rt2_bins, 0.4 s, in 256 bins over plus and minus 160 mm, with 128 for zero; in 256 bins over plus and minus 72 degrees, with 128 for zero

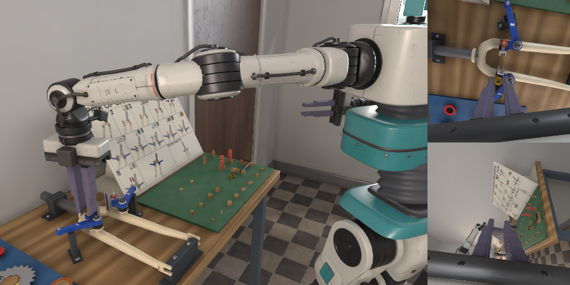R 390 50 198, 11 99 0, 0 0 -100, 22. L 137 807 102, 0 0 -100, -54 -84 0, 17. Base. Camera -550 754 513, 87 -32 -37, -34 -94 1

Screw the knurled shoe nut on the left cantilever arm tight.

0 128 128 128 128 128 128 211 129 129 128 128 128 98 255 128 128 128
